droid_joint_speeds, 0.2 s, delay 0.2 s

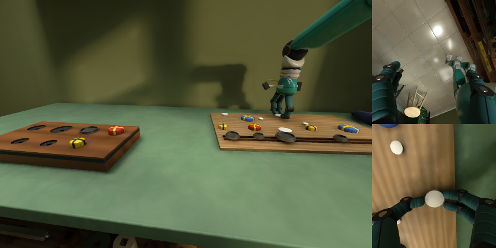R joints 61 102 -76 62 122 -62 19, 371 -711 11, 0 -1 -100, 66 -75 1, 32, tips 0 -25 130, 12 24 130, -12 25 131. L joints -43 96 101 119 -61 115 -48, 272 425 312, -1 1 -100, 12 -99 -1, 126, tips 0 75 145, 12 -74 147, -12 -74 147. Torso joints 411. Base. Head -40 21. Camera 171 -60 199, 72 -60 -36, -64 -77 0

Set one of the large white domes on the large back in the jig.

[-0.01, 0.00, 0.01, 0.00, 0.00, 0.00, 0.00, 0.80, 0.000, 0.000, -0.008, 0.000, 0.000, 0.000, 0.000, 0.006, -0.004, 0.00, 0.00, 0.00, 0.00, 0.00, 0.00, 0.00, 0.00, 0.000, 0.000, 0.000, 0.000, 0.000, 0.000, 0.000, 0.000, 0.000, 0.000, 0.000, 0.000, 0.00, 0.00, 0.00]
